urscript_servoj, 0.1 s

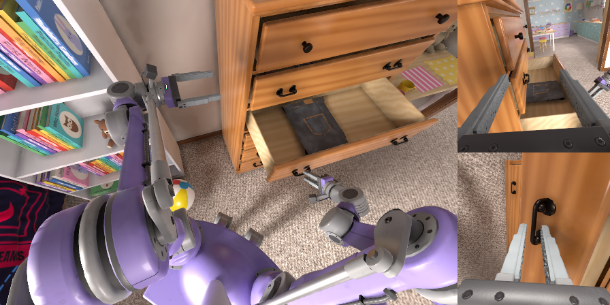R joints 15 21 157 40 65 19, 393 -161 86, 45 45 -77, 54 54 64, 21. L joints 50 -10 114 92 96 82, 350 260 450, 70 -71 -7, -72 -70 -4, 80. Torso joints 284. Camera 14 29 832, 39 20 -90, 47 -89 0
servoj([0.2659, 0.3749, 2.7436, 0.6943, 1.1417, 0.3282]) # right
rq_move(188) # right
servoj([0.8802, -0.1792, 1.9885, 1.5980, 1.6759, 1.4321]) # left
rq_move(0) # left
set_torso([0.284])

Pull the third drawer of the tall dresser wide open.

servoj([0.3424, 0.2366, 2.6448, 0.7191, 1.1916, 0.2652]) # right
rq_move(60) # right
